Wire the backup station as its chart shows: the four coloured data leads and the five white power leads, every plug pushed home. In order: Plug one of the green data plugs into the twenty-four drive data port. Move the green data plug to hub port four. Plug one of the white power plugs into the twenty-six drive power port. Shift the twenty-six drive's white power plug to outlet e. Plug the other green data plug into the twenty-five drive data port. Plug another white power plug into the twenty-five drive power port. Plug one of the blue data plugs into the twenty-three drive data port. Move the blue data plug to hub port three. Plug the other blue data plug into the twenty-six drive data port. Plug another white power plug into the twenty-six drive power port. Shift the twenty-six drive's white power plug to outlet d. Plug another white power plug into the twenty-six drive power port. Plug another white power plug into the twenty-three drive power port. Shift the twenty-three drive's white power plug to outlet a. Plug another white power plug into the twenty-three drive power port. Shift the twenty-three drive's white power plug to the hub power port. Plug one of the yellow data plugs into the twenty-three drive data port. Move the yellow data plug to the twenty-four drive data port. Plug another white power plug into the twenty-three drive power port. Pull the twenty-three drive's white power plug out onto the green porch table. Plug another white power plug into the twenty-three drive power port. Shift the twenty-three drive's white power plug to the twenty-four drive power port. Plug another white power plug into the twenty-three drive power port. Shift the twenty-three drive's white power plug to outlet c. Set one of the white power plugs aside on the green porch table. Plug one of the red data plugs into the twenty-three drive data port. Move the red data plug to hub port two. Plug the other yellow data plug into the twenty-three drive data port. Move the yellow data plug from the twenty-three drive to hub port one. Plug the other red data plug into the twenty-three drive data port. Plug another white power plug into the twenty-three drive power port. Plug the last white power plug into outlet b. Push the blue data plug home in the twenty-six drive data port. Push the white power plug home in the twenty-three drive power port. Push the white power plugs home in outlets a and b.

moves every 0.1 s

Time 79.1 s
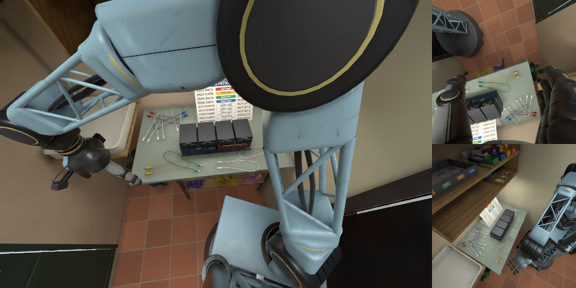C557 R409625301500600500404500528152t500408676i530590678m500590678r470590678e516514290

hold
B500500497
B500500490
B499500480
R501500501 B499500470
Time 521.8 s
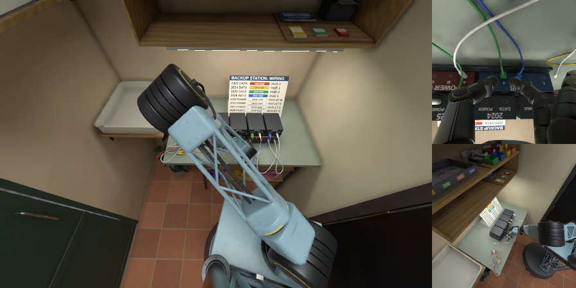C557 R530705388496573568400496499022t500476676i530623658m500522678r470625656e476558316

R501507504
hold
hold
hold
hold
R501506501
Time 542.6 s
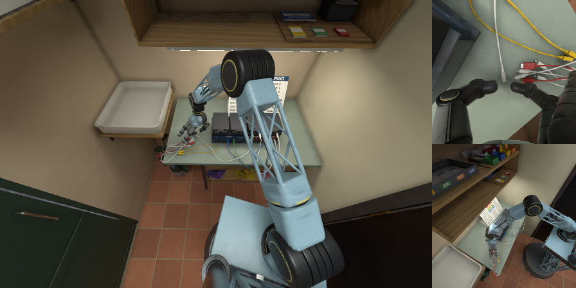C557 R467709413491599494417489445023t500476657i530625657m500522660r470625657e520561349

hold
hold
hold
R500502500
R500504500
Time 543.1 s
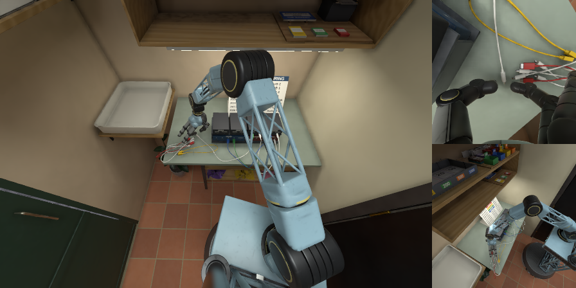C557 R467709413491599494417489445023t500476657i530625657m500522660r470625657e520561349

R500506499
R499506499
R499506499
R499505500
R500505500
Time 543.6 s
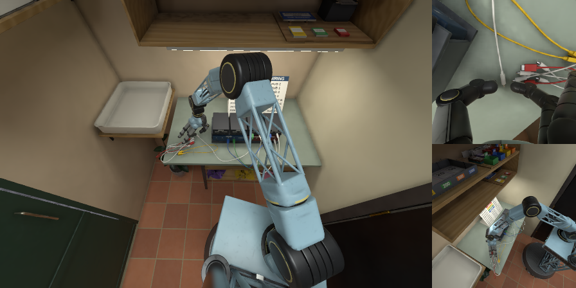C557 R467712413491599494417489445023t500476657i530625657m500522660r470625657e519563350

R499505499
R499506499
R499506499501500500500
R500506500
R499506499
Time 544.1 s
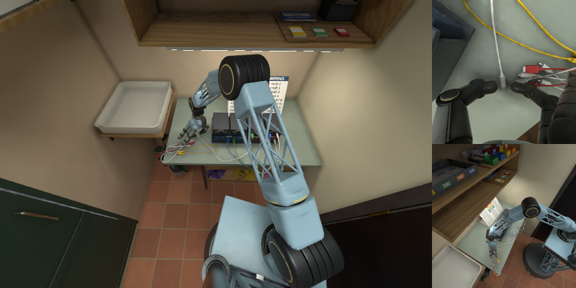C557 R466715413491599494417490445023t500476657i530625657m500522660r470625657e518564350

R499506499
R499505499
R500504500
R500504500
R500505500
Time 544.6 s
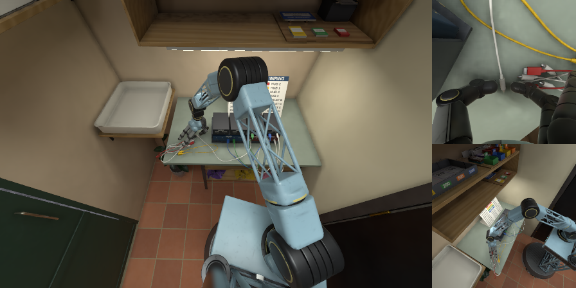C557 R466718413491599494417490445023t500476657i530625657m500522660r470625657e518566351

R500505500
R500505500
R500505500
R500505499
R501505499
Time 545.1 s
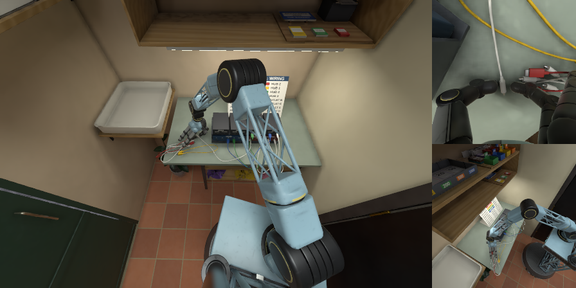C557 R466721413491599494417490445023t500476657i530625657m500522660r470625657e517568352

R501504500
R500504500
R500505500
R500500500t500499501
Rt500499502
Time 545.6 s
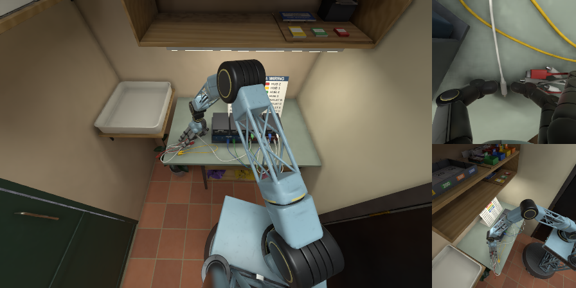C557 R466722413492600495417490445023t500476657i530625657m500522660r470625657e517569352

hold
hold
hold
Rt500499501
hold
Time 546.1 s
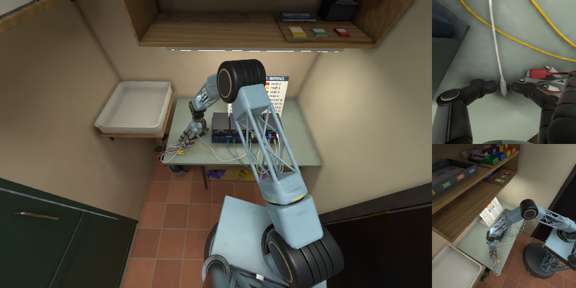C557 R466722413492599495417490445023t500476658i530625657m500522660r470625657e517569352

Rt500500501m500499500
Rt500504500m500496500
R500500499m500495500
Rt500504500m500495500
Rt500503500m500495500
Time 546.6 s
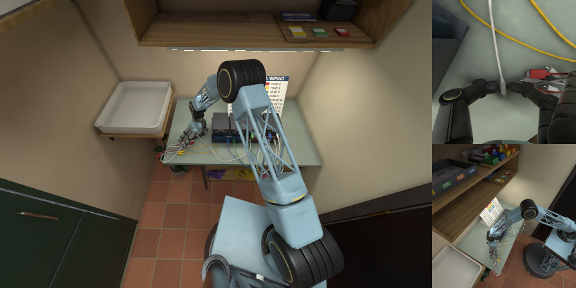C557 R466722413492599495417490445014t500480657i530625657m500517660r470625657e517569352

Rt500503500m500495500
Rt500503500m500495500
Rt500503500m500495500
Rt500504500m500495500
Rt500501499m500497498
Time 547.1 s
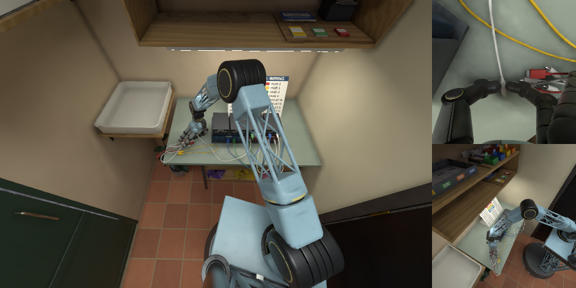C557 R466721413491599494417490445006t500483658i530625657m500512661r470625657e517569352

R500501500t500502498i500498502m500496497r500497503
Rt500503498i500497503m500494496r500495504
Rm500494498r500495504
Rr500497502
Ri500498502r500498502
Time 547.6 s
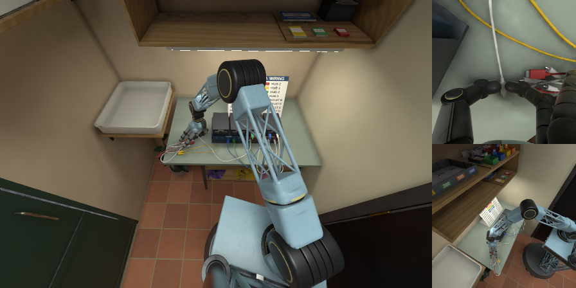C557 R466722413491599494417490445005t500483657i530622659m500511660r470620661e517569352

Rr500498502
hold
hold
hold
hold
hold
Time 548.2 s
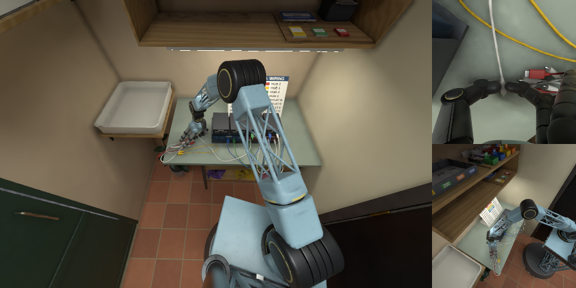C557 R466722413491599494417490445005t500483657i530620661m500511660r470618663e517569352

hold
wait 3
R500498500
R501495500
R501489500
R500484500
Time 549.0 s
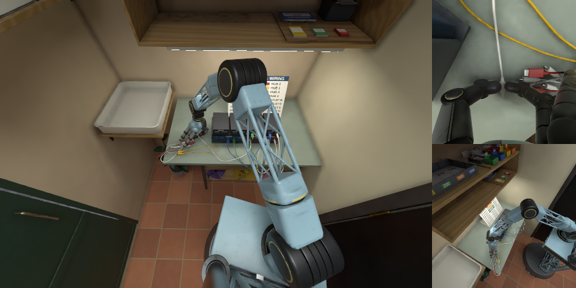C557 R466720413491599494417490445005t500483657i530620661m500511660r470618663e518567352

R500480500
R500479500
R500485500t500504499m500494497
hold
Rt500505498i500499500m500492496r500498501
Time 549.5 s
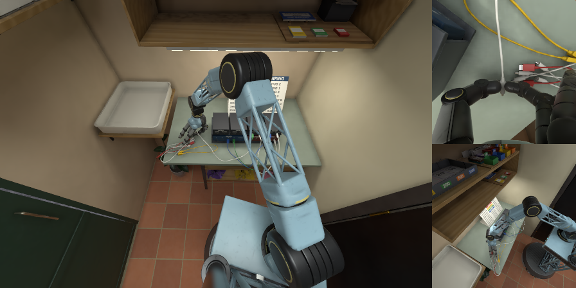C557 R466712413491599495417490445004t500483658i530620661m500510660r470618663e519562349

hold
R500499500t500506497i500499501m500490495r500497502
hold
Rt500507497i500507495m500489494r500510492
Ri500506494r500511491
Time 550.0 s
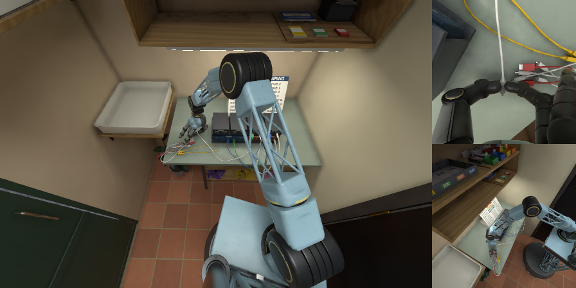C557 R466712413491599494417490445004t500483658i530618663m500510661r470617664e519562349

Ri500506494
Rt500507496i500506494
hold
Ri500507494
hold
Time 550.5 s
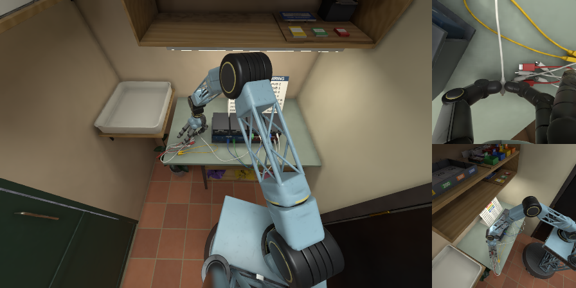C557 R466712413491599494417490445004t500484658i530621660m500510661r470626656e519562349

hold
hold
hold
R502489496
R503477491500501499500
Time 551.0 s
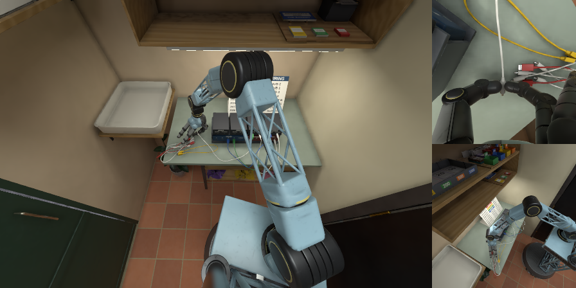C557 R466709412491599495417490445004t500484658i530625656m500510661r470626656e520561348

R503464487501502497500
R501458483501504495500
R502453476501506494500
R507452468501507492500
R518460460502509492500e491457455
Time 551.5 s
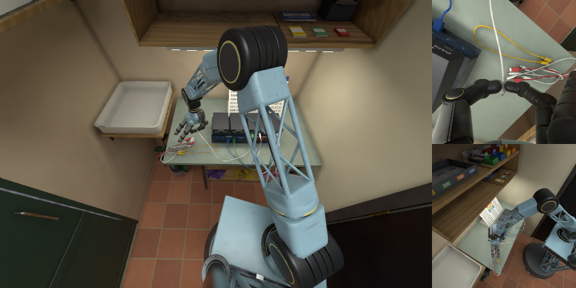C557 R469688400500600498412499453004t500484658i530625656m500510661r470626656e517543334

R529471456502511493500e497460456
R541485458501513496500e508465464
R550494464501514499500
R557504473500515501500
R558510482500515503500
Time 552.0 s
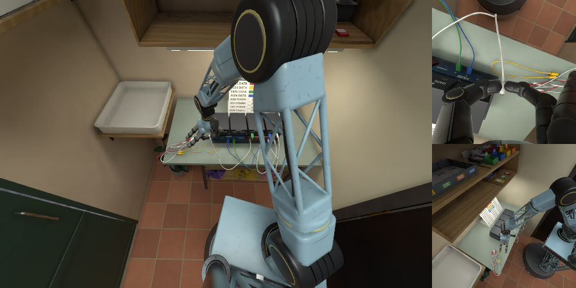C557 R489683383503600500404503473004t500484658i530626656m500510661r470626656e523526318

R556515491499516505500
R550519499499516507500
R537521510499515507500
R523522518499512506500
R510520520499507504500
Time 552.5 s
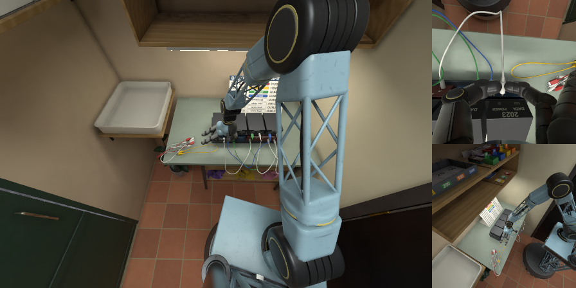C557 R511694385492600500400492501004t500484658i530626656m500510661r470626656e538528325

R504515518
R501508511
hold
hold
R500499500501500500500
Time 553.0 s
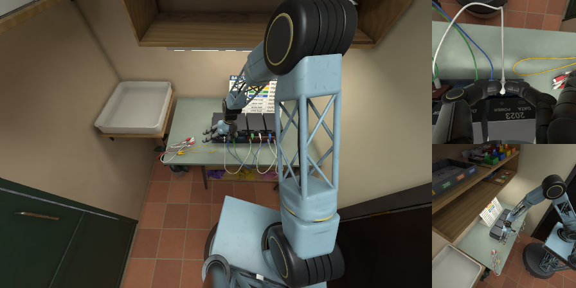C557 R512697389491600500400491502004t500484658i530626656m500510661r470626656e540532330

hold
hold
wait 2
R500501508501500499500e494503501
R500502516502500499500e492505504
R500502514
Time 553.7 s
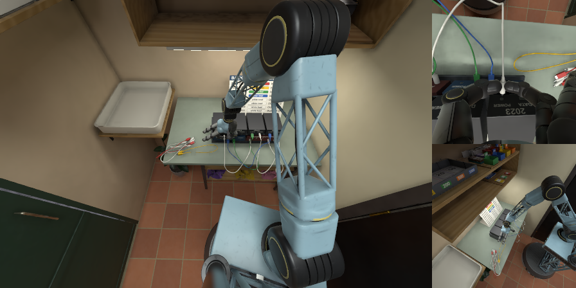C557 R512697393492600502400492501004t500484658i530626656m500510661r470626656e539533331

R501501505501500500500
hold
hold
hold
hold
hold
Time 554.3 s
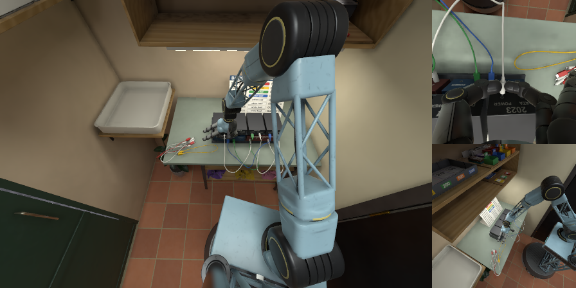C557 R512697394492600502400492501004t500484658i530626656m500510661r470626656e538533331

hold
R500499502497500500500
R501498503494500500500
R501499504
R501500504
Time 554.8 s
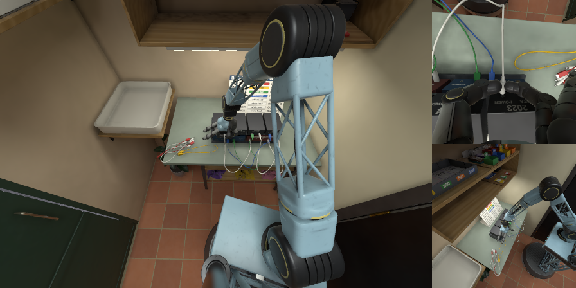C557 R512697395492600497400492502004t500484658i530626656m500510661r470626656e539535333

R500499503
R500500504
R500500504
hold
hold
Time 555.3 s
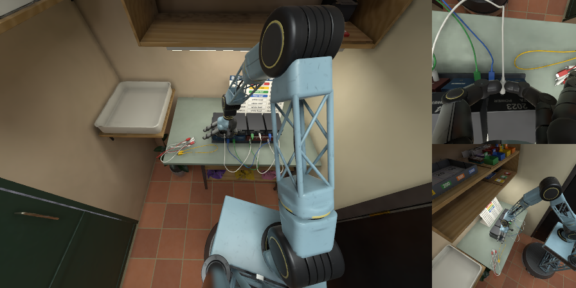C557 R512697396492600497400492502004t500484658i530626656m500510661r470626656e539535334

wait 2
R500500503
R501500505
R501500507
R500499508
R500499507
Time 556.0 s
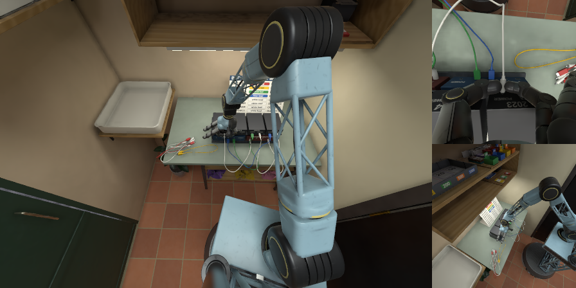C557 R512697397492600497400492502004t500484658i530626656m500510661r470626656e539536334

R501499506
R501501505
R500502505
R499501504
R500500504
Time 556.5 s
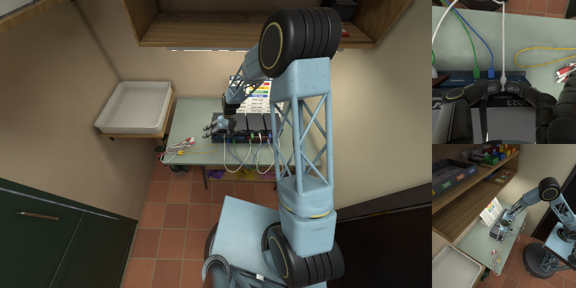C557 R512697398492600497400492502004t500484658i530626656m500510661r470626656e539536335

R502500504
R502500504
R501500504
R500500504
hold
